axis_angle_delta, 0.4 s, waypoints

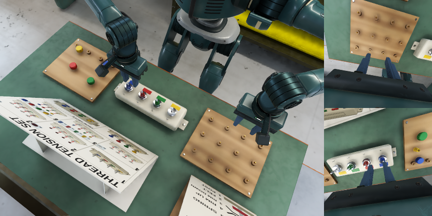R 451 -54 112, 1 0 -100, 1 -100 0, 28. L 406 329 130, -1 -1 -100, 1 -100 1, 42. Base. Camera 733 225 706, -38 -21 -90, -53 85 3

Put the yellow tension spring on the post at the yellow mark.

right position: 0.0 -11.8 -1.2; rotation: -0.72 0.69 -0.10 0.3
left position: 0.0 0.0 0.0
base: 0.0 0.0 0.0
